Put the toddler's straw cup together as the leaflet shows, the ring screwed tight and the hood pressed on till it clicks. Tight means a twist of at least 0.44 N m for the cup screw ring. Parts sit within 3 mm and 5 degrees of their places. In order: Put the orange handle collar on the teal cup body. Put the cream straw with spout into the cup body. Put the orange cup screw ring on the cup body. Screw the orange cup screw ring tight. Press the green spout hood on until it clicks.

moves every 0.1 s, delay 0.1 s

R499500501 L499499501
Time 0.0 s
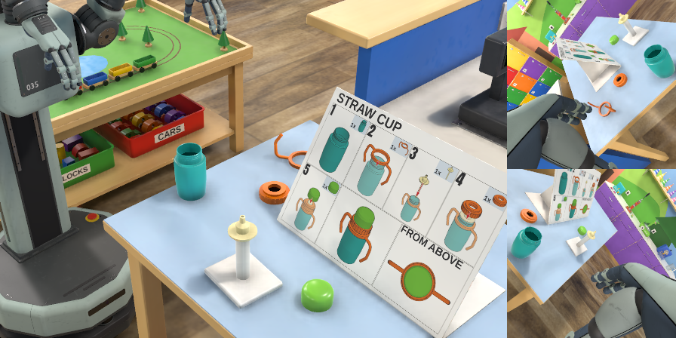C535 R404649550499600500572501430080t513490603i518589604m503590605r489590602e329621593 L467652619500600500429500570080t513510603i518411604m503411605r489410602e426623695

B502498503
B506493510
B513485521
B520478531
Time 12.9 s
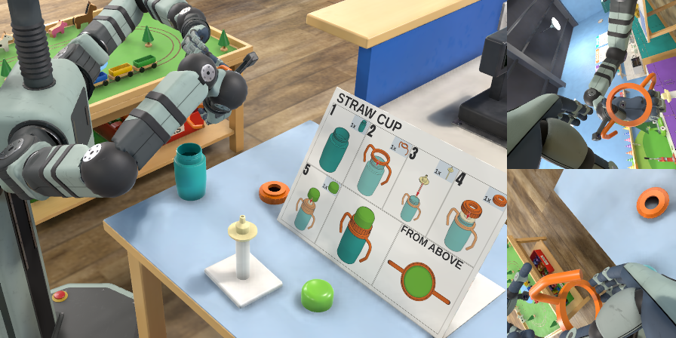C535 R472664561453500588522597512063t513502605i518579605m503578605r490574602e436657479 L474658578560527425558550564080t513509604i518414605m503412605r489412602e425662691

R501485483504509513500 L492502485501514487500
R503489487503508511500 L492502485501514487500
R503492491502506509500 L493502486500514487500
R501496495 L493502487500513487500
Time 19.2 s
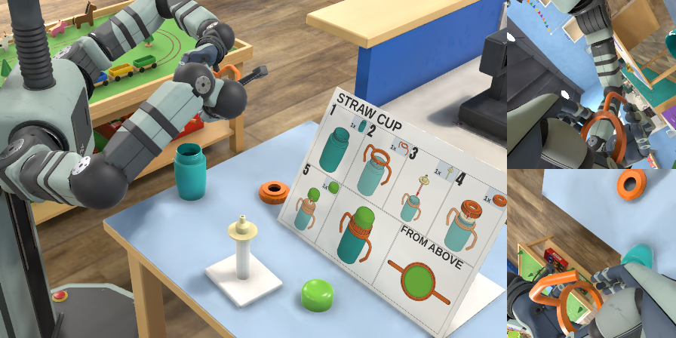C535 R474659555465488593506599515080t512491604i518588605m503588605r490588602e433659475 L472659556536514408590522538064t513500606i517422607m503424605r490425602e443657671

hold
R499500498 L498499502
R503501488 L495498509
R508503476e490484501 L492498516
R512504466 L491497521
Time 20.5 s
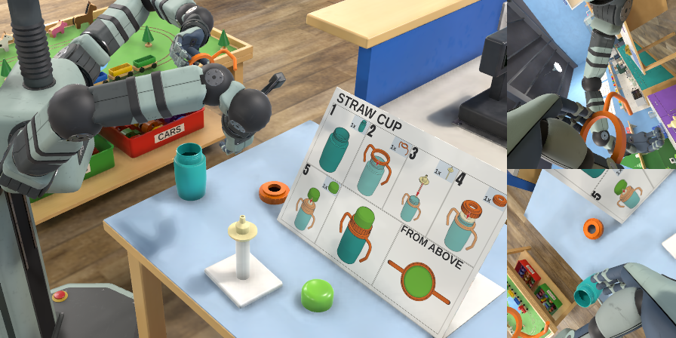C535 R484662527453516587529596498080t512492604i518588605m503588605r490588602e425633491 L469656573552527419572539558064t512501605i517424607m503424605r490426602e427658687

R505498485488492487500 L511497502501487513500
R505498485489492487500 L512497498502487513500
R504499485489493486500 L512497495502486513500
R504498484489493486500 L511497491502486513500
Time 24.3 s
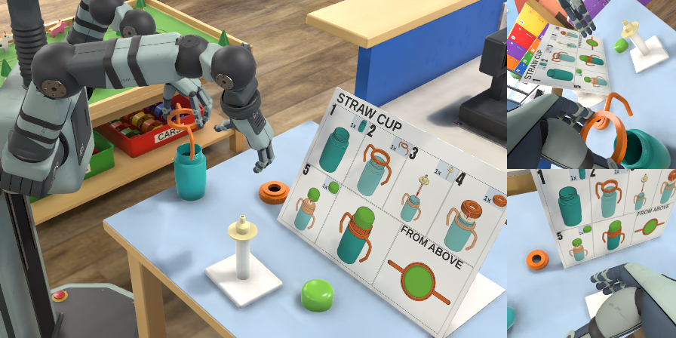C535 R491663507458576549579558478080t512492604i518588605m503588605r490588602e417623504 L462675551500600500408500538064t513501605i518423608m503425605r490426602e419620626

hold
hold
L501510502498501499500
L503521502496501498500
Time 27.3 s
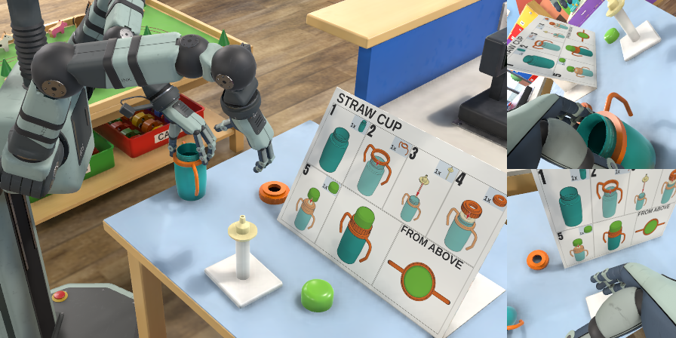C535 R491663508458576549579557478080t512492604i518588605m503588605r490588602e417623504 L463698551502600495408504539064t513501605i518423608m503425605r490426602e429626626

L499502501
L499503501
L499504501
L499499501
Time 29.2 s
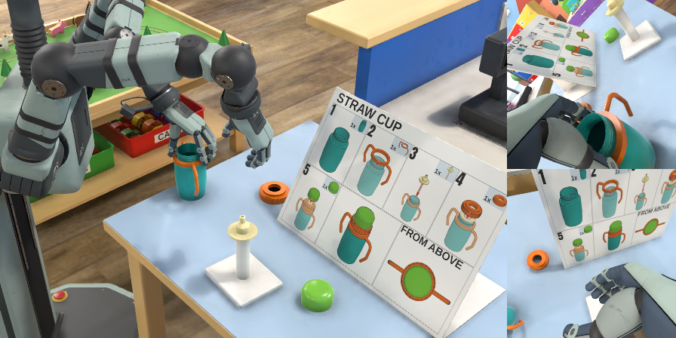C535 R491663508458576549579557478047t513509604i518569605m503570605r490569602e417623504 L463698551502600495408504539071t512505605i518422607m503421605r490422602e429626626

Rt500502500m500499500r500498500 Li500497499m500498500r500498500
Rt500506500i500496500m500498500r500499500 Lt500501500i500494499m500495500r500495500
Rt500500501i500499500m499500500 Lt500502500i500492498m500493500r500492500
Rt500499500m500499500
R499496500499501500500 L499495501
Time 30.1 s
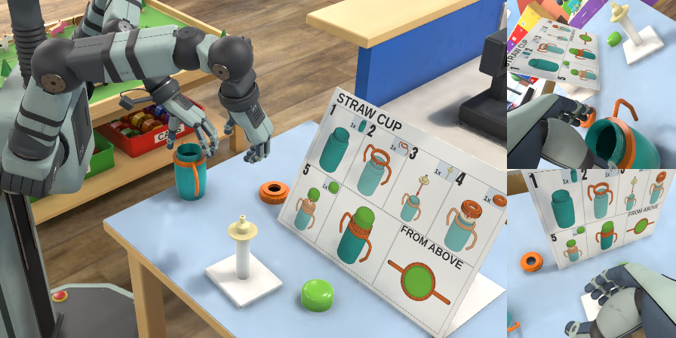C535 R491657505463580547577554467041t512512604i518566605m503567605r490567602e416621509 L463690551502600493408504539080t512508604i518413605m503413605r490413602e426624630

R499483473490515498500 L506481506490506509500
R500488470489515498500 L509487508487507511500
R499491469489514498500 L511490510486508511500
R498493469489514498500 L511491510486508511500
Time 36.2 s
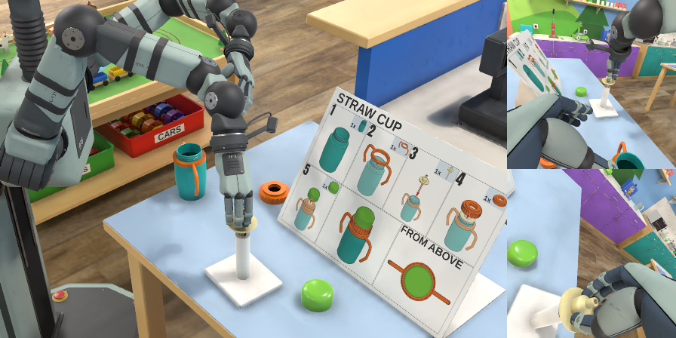C535 R491682484500600500515500401018t512523604i518555605m503553605r490549603e421614528 L478667562438557447433496574080t512508604i518413605m503413605r490413602e447650663

R499475500e502480501 L499476500e500478498
R499477500e502480501 L499477500e501479498
R499479500i500493498e502480501 L499478500e501479498
R499479500e502480500 L499478500e501479499
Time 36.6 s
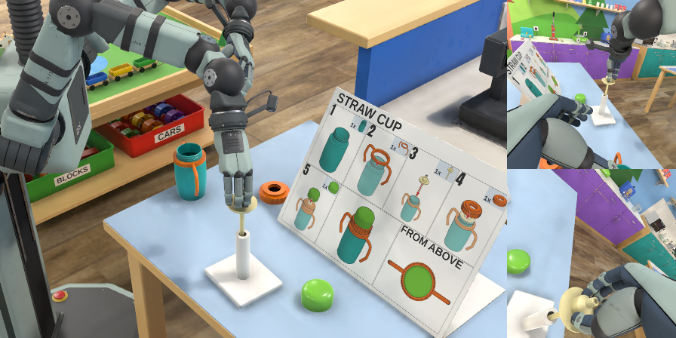C535 R491672484500600500515500401018t512524604i518555605m503554605r490549603e421605529 L479657562438557447433496574080t512508604i518413605m503413605r490413602e447641663

R499478500e502480500 L498478500e501479499
R499478500e502480500 L498479500e501480499
R499478500e502480500 L499479500e501480499
R499479501e502480500 L499479500e501479499
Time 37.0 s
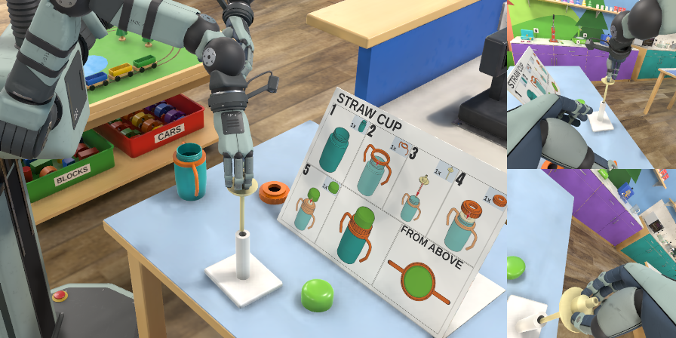C535 R491663484500600500515500401018t512524604i518555605m503554605r490549603e421596529 L478648562438557447433496574080t512508604i518413605m503413605r490413602e447632663

R499480501e502480500 L499479500e501479499
R498479500e502480500 L498479501e501479499
R498477500e502480500 L499478501e501479499
R499478500e502480500 L499478500e501480498
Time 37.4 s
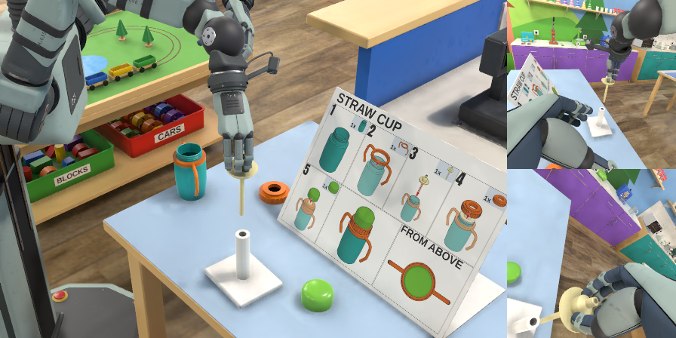C535 R491653484500600500515500401018t512524604i518555605m503554605r490549603e420586529 L479639562438557447433496574080t512508604i518413605m503413605r490413602e447622663

R499479500e503480500 L498479500e501480498
R499483500e503480499 L498483500e502481499
R499488500e504484498 L499488500e502485499
R499493500e503492499 L499493500
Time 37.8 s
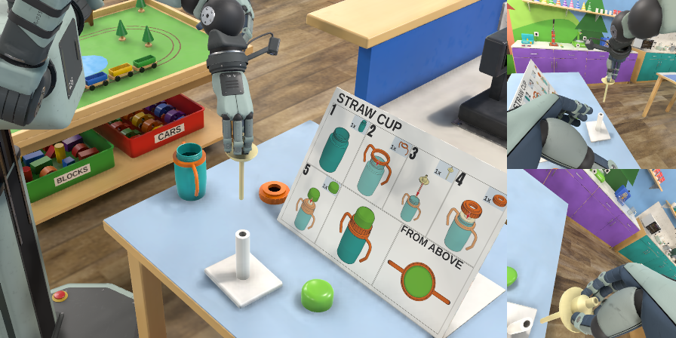C535 R491646484500600500515500401018t512524604i518555605m503554605r490549603e421578528 L478632562438557447433496574080t512508604i518413605m503413605r490413602e447614664

Re502499500
hold
hold
B498499499
B490492496
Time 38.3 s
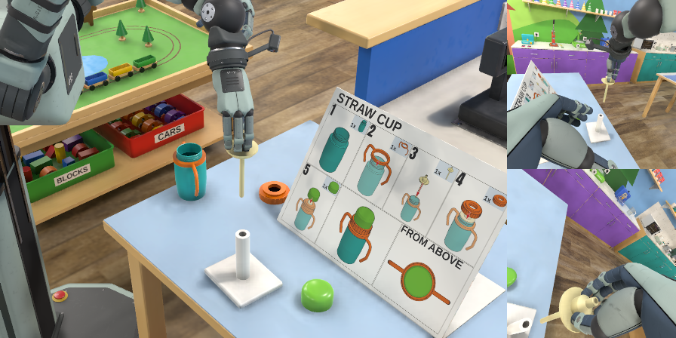C535 R491646484500600500515500401018t512524604i518555605m503554605r490549603e421577528 L478631562438557447433496574080t512508604i518413605m503413605r490413602e447614664

B479483490
B471477487
B472478487
R496500497501500499500 B481484491
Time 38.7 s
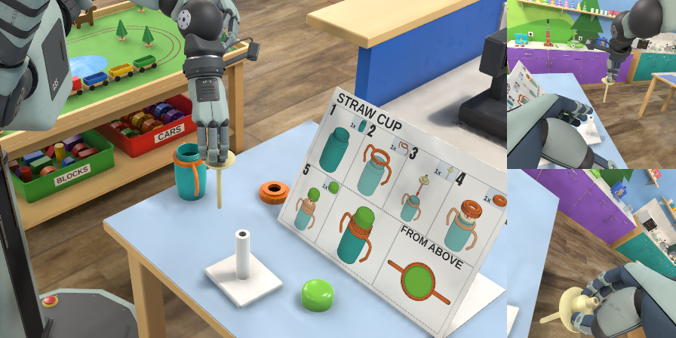C535 R476646471500600500512500401018t512524604i518555605m503554605r490549603e408577518 L466631550436558449436496576080t512508604i518413605m503413605r490413602e439614653

hold
R509501508
hold
hold
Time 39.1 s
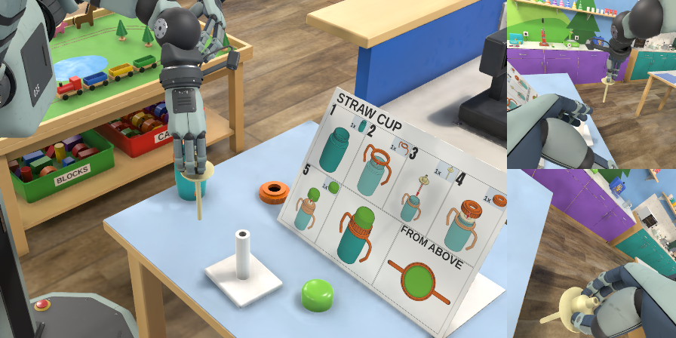C535 R476646470500600500511500401018t512524604i518555605m503554605r490549603e407577517 L467632549435557449436496577080t512508604i518413605m503413605r490413602e438614651

hold
hold
hold
hold
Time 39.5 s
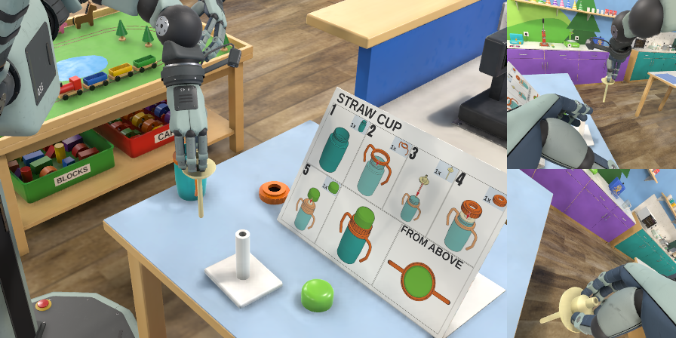C535 R474645469501600501511500401018t512524604i518555605m503554605r490549603e406577516 L464631547436558449436496577080t512508604i518413605m503413605r490413602e438614651

hold
hold
R503486503501500497500 L499510508499501501500
R509476508501499495500 L499521516498501502500
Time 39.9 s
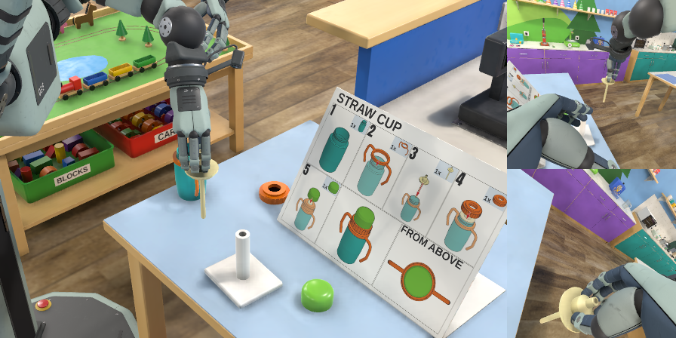C535 R476644470502600501511501401018t512524604i518555605m503554605r490549603e406577516 L466633549435557449436496577080t512508604i518413605m503413605r490413602e438615652

R519486522501497494500 L502531524497502502500
R527504537500495494500 L505537529496502503500
R525516546499492494500 L507541531496502504500
R515520550499489495500 L507541530497503504500
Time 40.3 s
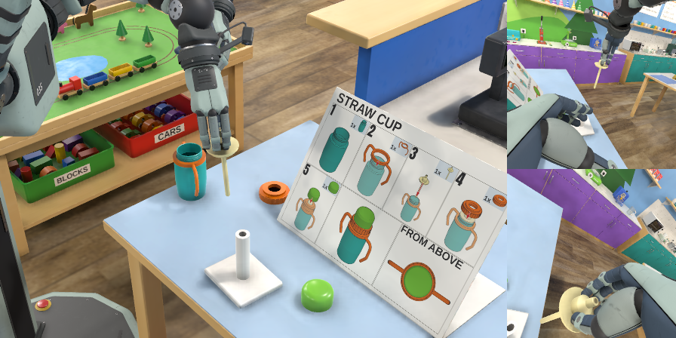C535 R486644483510599501518500402018t512524604i518555605m503554605r490549603e408578521 L468648561431551448439497579080t512508604i518413605m503413605r490413602e437625660

R503520552499486496500 L505541530497503503500
R495517551498483496500 L503540529496502503500
R490514548497482497500 L503539529496502503500
R488513546497481499500 L505541529497503503500
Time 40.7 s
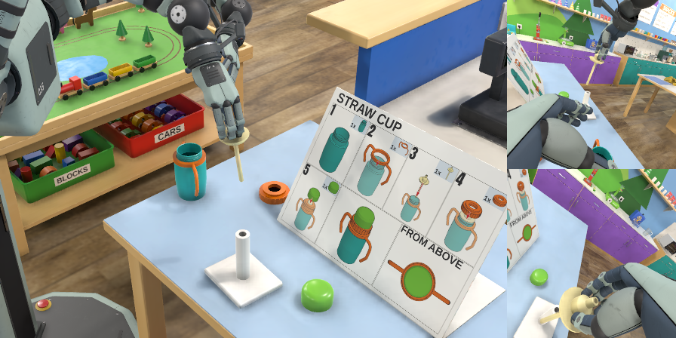C535 R486651505515599501541495409018t512524604i518555605m503554605r490549603e403576526 L470665574427544448442499581080t512508604i518413605m503413605r490413602e435634666

R487511541498481501500e490496502 L506539528497503503500
R486508537498481501500e492496496 L505538526497502504500
R485506533498481501500e494496491 L503530520498502503500
R484505531498480502500t501510498i499492498m501496499e495497490 L502521514498501502500
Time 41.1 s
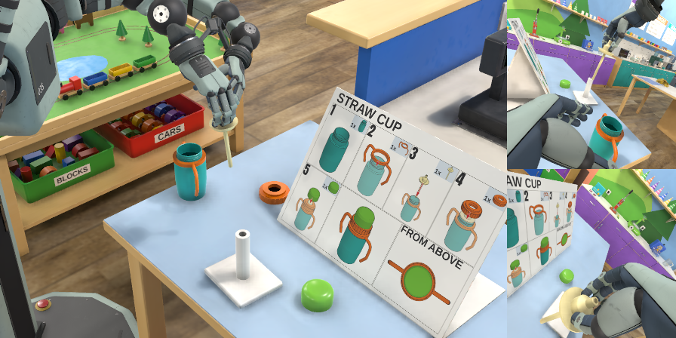C535 R480655522514599501565492424018t512524604i518555605m503554605r490549603e398574526 L473681585423538449445500583080t512508604i518413605m503413605r490413602e435642667

R484504529498480502500e498498487 L500510507
R485504527498481502500e502499483
R485504525498481502500e505500480
R485504524498481503500e508502478
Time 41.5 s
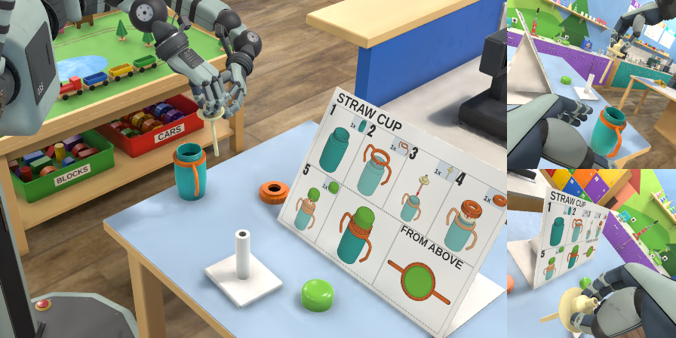C535 R474657535510599501584492447018t512523604i518555605m504553605r490549603e397573519 L473684587423537448445500583080t512508604i518413605m503413605r490413602e435643667

R485503523498481503500e510503478
R485503522498481503500e511505478
R485502521499480503500e511506480
R485503519499481504500e511506482
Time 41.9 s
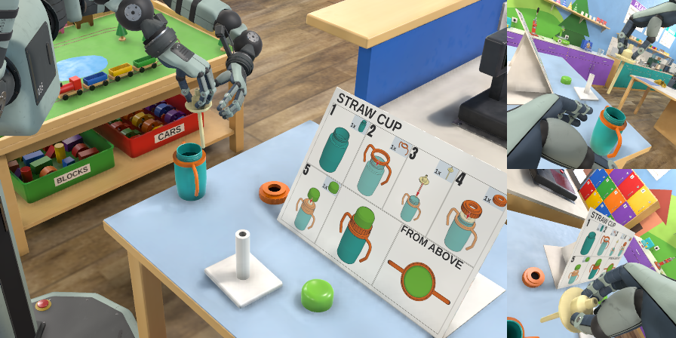C535 R468658545506600501596495473018t512523604i517555605m504553605r490549603e401575510 L473684587423537449445500583080t512508604i518413605m503413605r490413602e435643667

R485504518499482504500e512507484
R487505516499482503500e509507488 L499500499
R491506512499485502500e507505492
R493506507499489502500
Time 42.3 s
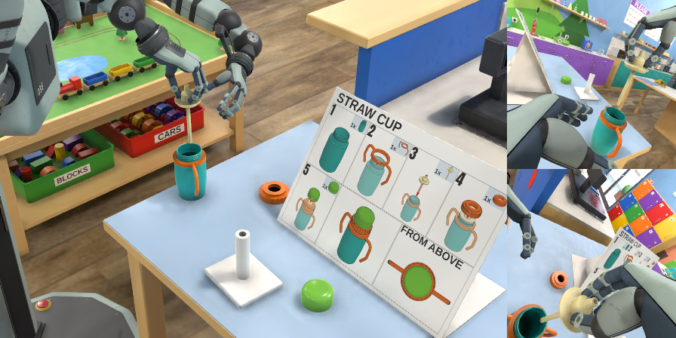C535 R463661552501600500600499499018t512523604i517555605m504553605r490549603e404577504 L473684587423537449445500583080t512508604i518413605m503413605r490413602e435643667

hold
R498501500
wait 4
L499499498
R498499498
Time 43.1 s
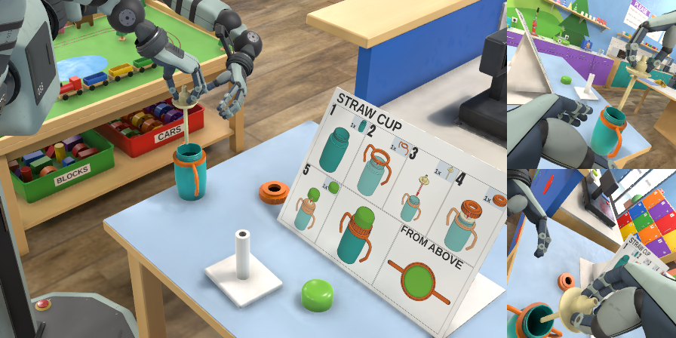C535 R462662553500600499600500503018t512523604i517555605m504553605r490549603e405577504 L473684587423537449445500583080t512508604i518413605m503413605r490413602e435643667

L498499498
hold
hold
hold
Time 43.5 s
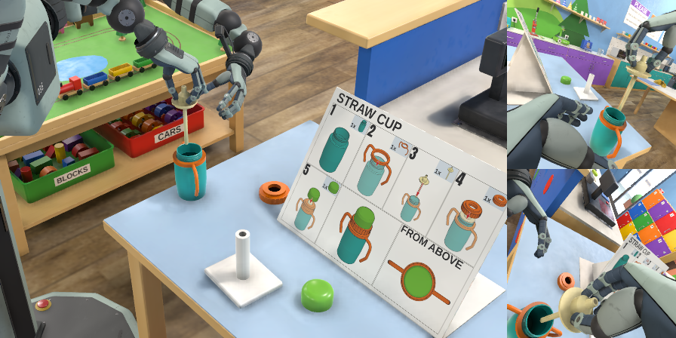C535 R462662552500600499600500503018t512523604i517555605m504553605r490549603e404577504 L473684586423537449445500583080t512508604i518413605m503413605r490413602e435643667

R500511498501499500500
R501523497502499499500t502511498m500497499
R501532496502500499500
R501537497
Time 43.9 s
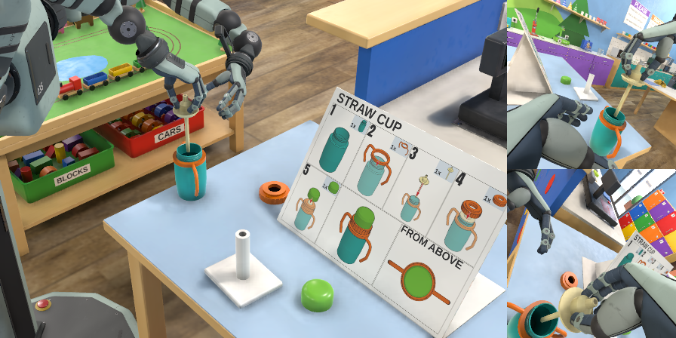C535 R463670552501600501600499504018t513523605i517555605m504553605r490549603e410580504 L473683586423537449445500583080t512508604i518413605m503413605r490413602e435643667

R500538498501500499500
R499535499
R498528499
R498520499
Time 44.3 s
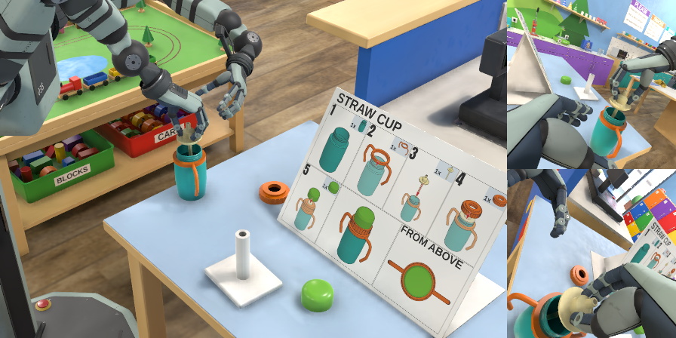C535 R463685551501600502600499504018t513523605i517555605m504553605r490549603e419586509 L473684587423537449445500583080t512508604i518413605m503413605r490413602e435643667

R499511499
R499503499
hold
hold
R499500499
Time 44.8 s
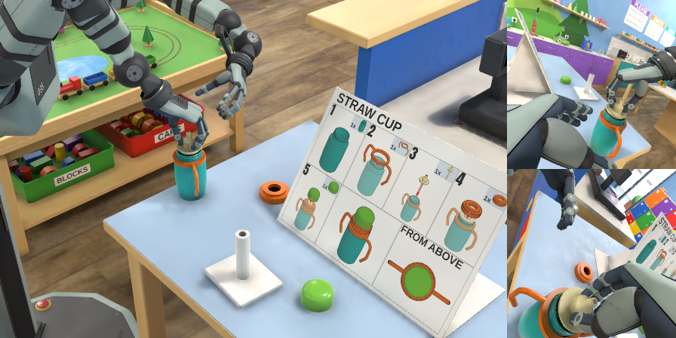C535 R463688551501600502600498504018t513523605i517555605m504553605r490549603e421587510 L473683587423537449445500583080t512508604i518413605m503413605r490413602e435643667

R499501499500501500500
R498502499
R498503499
R499503499
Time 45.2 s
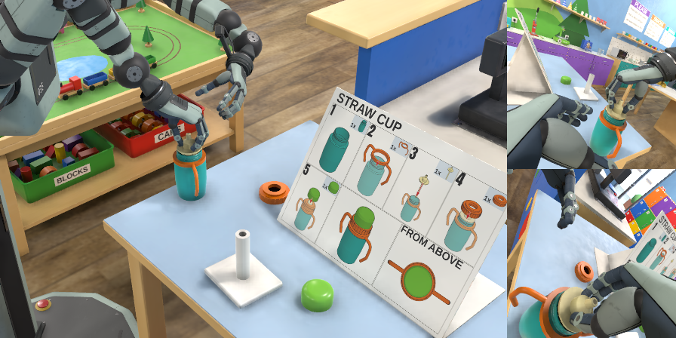C535 R463689551501600502600499503018t513523605i517555605m504553605r490549603e422588511 L473684587423537449445500583080t512508604i518413605m503413605r490413602e435643667

R499502499
R499502499
R499502500
R499503500t500510497m500498499
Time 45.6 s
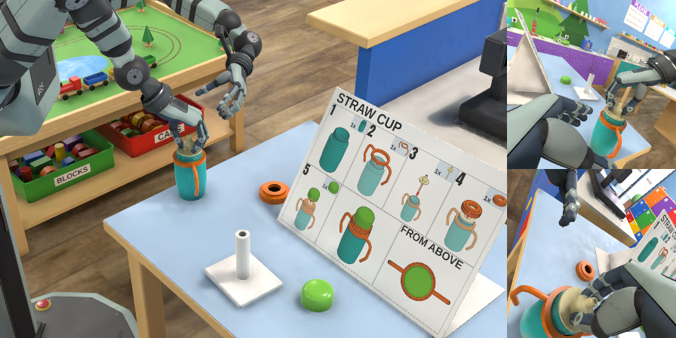C535 R463690551501600502600498503018t513523605i517555605m504553605r490549603e422588511 L473683587423537449445500583080t512508604i518413605m503413605r490413602e435643667

R498499499
hold
hold
hold
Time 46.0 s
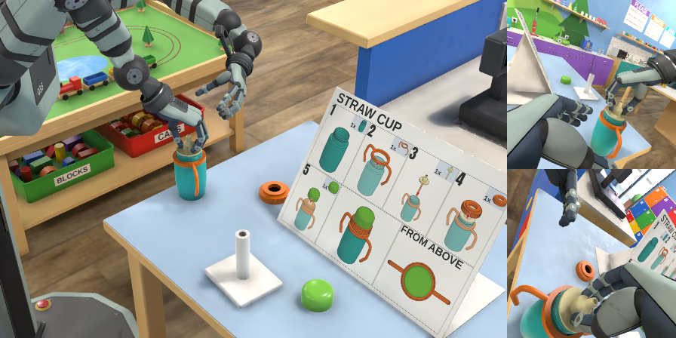C535 R463690551501600502600499503018t512523605i517555605m503553605r490549603e422588511 L473684587423537449445500583080t512508604i518413605m503413605r490413602e435643667

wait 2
R499500499500499500500t500506499i500496499m500499500
R499500499500498500500t500501500i500499500m500499500
R499499499500497500500t500499500i500501500m500501500r500501500
R499500499500497500500
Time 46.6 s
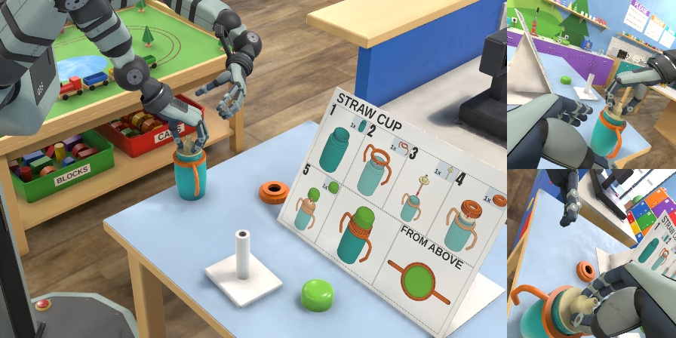C535 R463690551501600502600499505020t512522605i518556605m503554605r490549603e422588510 L473683587423537449445500583080t512508604i518413605m503413605r490413602e435643667

R499500499500497500500t500499500i500501500m500502500r500502500
R499498499500497500500i500501500r500502500
R498487499t500496500i500505500m500504500r500505500
R498475500t500493500i500508500m500508500r500509500
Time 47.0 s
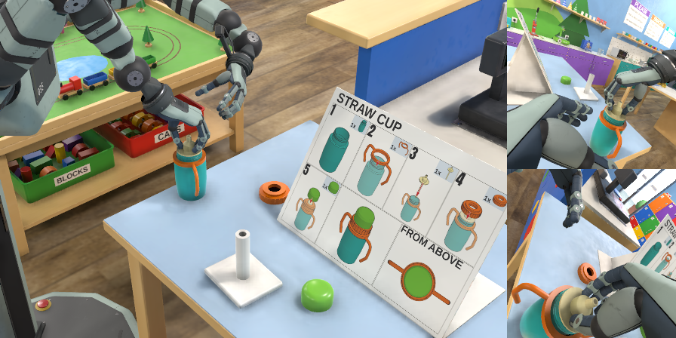C535 R463689551501600502600499509023t512521605i518557605m503556605r490551603e421587508 L473684587423537449445500583080t512508604i518413605m503413605r490413602e435643667

R499465500500497500500t500491500i500510500m500511500r500514500
R501458499500493500500t500490500i500511500m500512500r500516500
R507454498500489500500t500489500i500511500m500512500r500514500
R515456498499486500500t500489500i500511500m500511500r500513499
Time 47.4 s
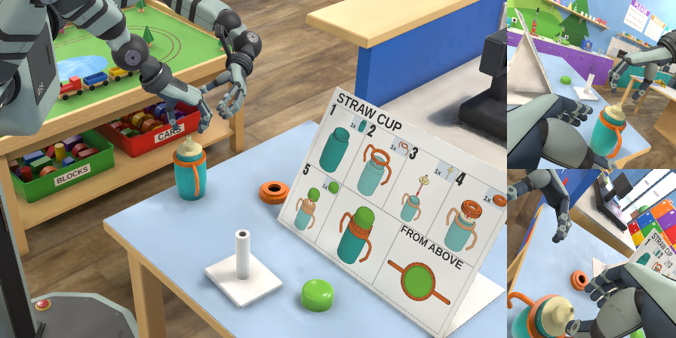C535 R463674552501600502599499516046t512510605i518570606m503569605r490568603e410581499 L473683587423537448445500583080t512508604i518413605m503413605r490413602e435643667

R529472497499483500500t500488500i500511500m500511500r500512499
R541494496500483500500t500489500i500509500m500510500r500511500
R546515496500483500500
R544528496499483500500
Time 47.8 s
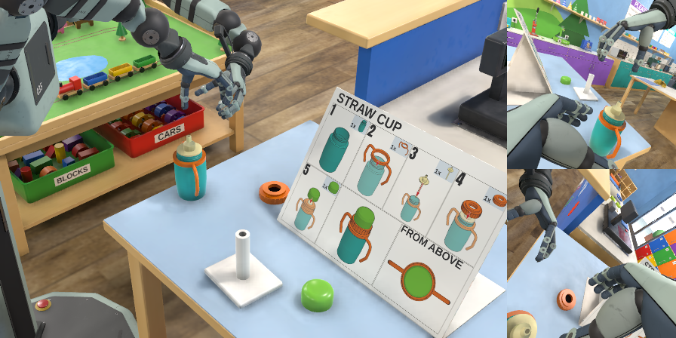C535 R478665551500600501592499540075t512496605i518584606m503582606r490583602e415587492 L473683586423537448445500583080t512508604i518413605m503413605r490413602e435643667

R538534496499484500500e535533498
R534537497500484500500
R531540497500483499500
R530542497500483499500
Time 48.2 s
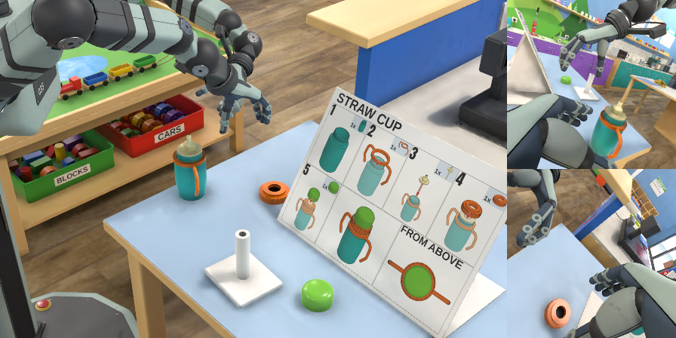C535 R494681549499600500580500561077t512494605i518584606m503584606r490585603e429601493 L473684586423537449445500583080t512508604i518413605m503413605r490413602e435643667

R527543498500484499500
R522542498500485500500
R514535499500488500500
R506525499500492499500
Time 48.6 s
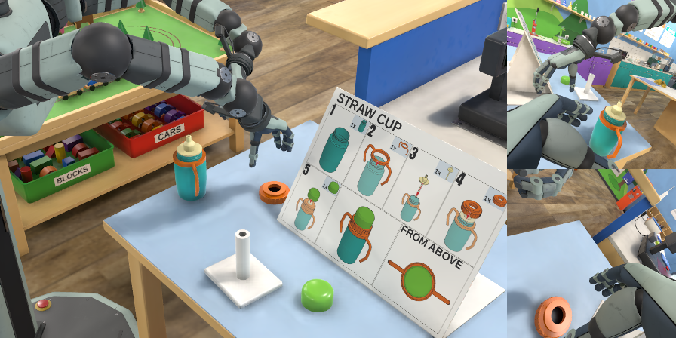C535 R506699549499600500563501577077t512494605i518584606m503584606r490585603e439616497 L473684586423537449445500583080t512508604i518413605m503413605r490413602e435643667

R501513499500496499500
hold
hold
hold
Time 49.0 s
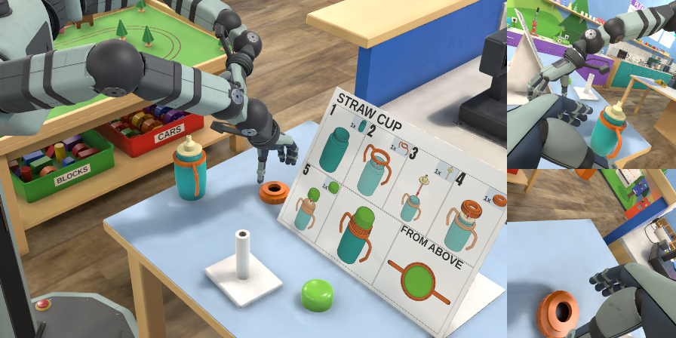C535 R507704548500600500559500581077t512494605i518584606m503584606r490585603e440619498 L473683586423537449445500583080t512508604i518413605m503413605r490413602e435643667

hold
hold
hold
R499499500
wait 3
R500510499
R502521499
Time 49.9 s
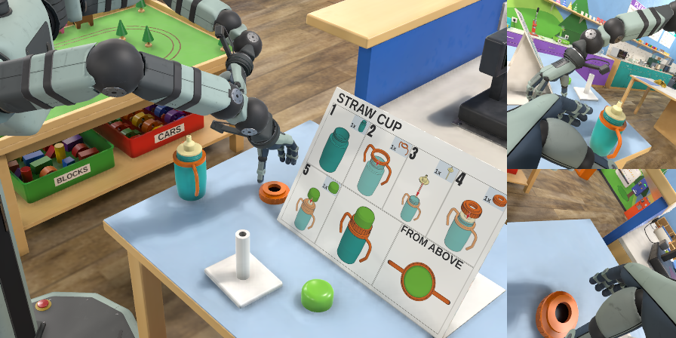C535 R507704549500600500559500581077t512494605i518584606m503584606r490585603e440620498 L473683586423537449445500583080t512508604i518413605m503413605r490413602e435643667

R502528499
R501528499
R499524499
R499517499
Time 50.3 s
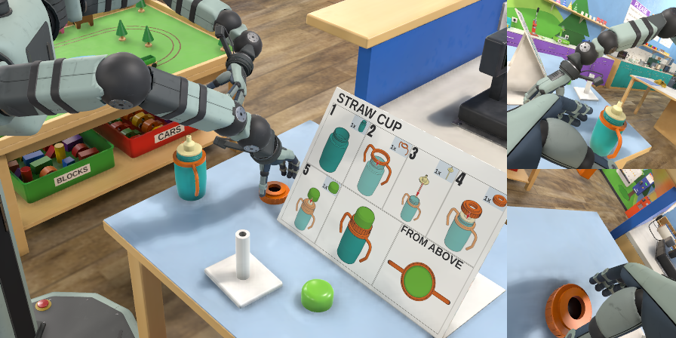C535 R508716548500600500559501581077t512494605i518584606m503584606r490585603e443628500 L473684586423537449445500583080t512508604i518413605m503413605r490413602e435643667

R498509500
hold
hold
hold
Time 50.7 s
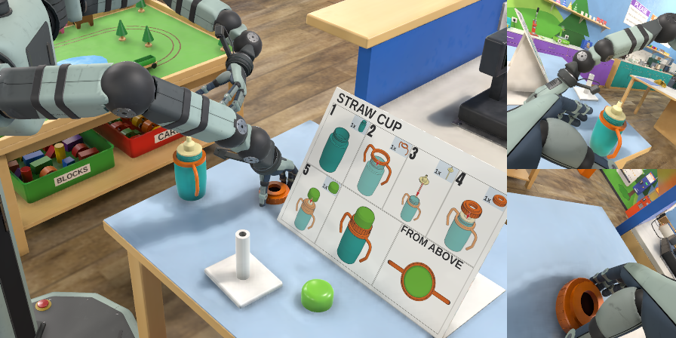C535 R508720549500600500559500581077t512494605i518584606m503584606r490585603e443630500 L473683587423537449445500583080t512508604i518413605m503413605r490413602e435643667

Rt500503500i500497500m500497500r500498500 Li500501500
R499499499t500504500i500496500m500496500r500496500
Rt500504500i500496500m500496500
Rt500503500i500497500m500496500r500496500 Li500499500
Rt500503500i500497500m500495500r500496500
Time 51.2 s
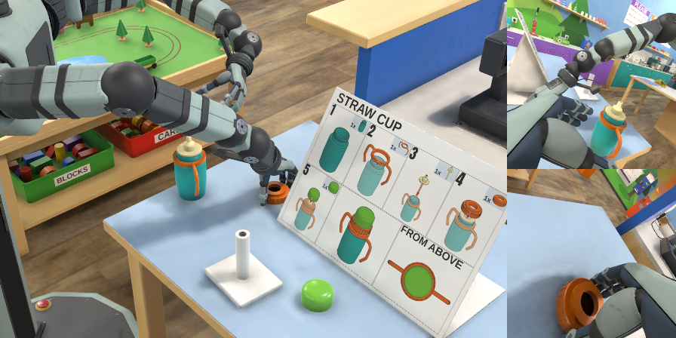C535 R508720549500600500559500581067t512499605i518579606m503579606r490580603e443630500 L473684586423537449445500583080t512507604i518414605m503413605r490413602e435643667

Rt500503500i500497500r500496500
Rt500503500i500497500m500495500r500496500
Rt500503500i500497500m500495500r500496500
Rt500498500i500496500m500500499r500496500
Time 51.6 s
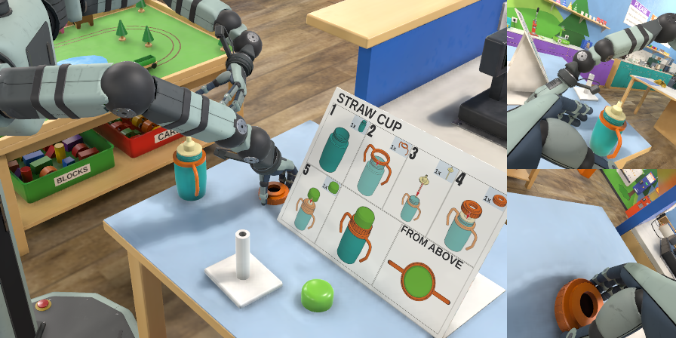C535 R508720548500600500559500581062t513501605i518576606m503575606r490575602e443630500 L473684586423537449445500583080t512507604i518414605m503413605r490413602e435643667

Rt500504500i500499500m500500499r500496500
Rt500513500i500496500m500498499
Rt501521500i500493500m500495500
R499493500i500491500m500494500 L500504494
